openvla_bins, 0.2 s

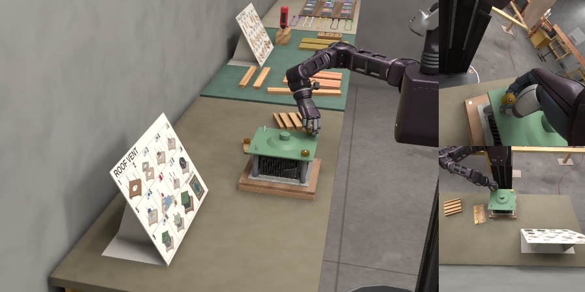R 316 -49 1990, -2 90 44, 39 41 -82, 20, tips 14 21 106, 18 54 106, 4 53 105, -8 34 55, -18 33 50. Base. Camera 951, 2 -90 -43

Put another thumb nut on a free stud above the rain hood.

128 125 127 128 128 128 15 128 128 128 128 128 128 128 128 128 128 128 128 128 128 128 128 128 128
